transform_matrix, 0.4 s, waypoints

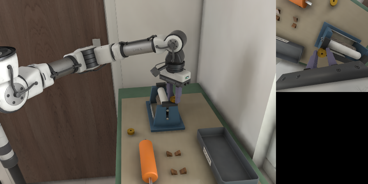R 783 61 149, 0 1 -100, -42 91 0, 28. Base. Camera 463 -614 583, 22 85 -48, 96 -28 -5
matrix: -0.908 -0.420 0.004 0.783 -0.419 0.908 0.007 0.061 -0.007 0.005 -1.000 0.149; gripper: 0.028
base: 0.000 0.000 0.000

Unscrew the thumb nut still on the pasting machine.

matrix: -0.245 -0.969 0.015 0.784 -0.970 0.245 0.000 0.061 -0.003 -0.014 -1.000 0.150; gripper: 0.018
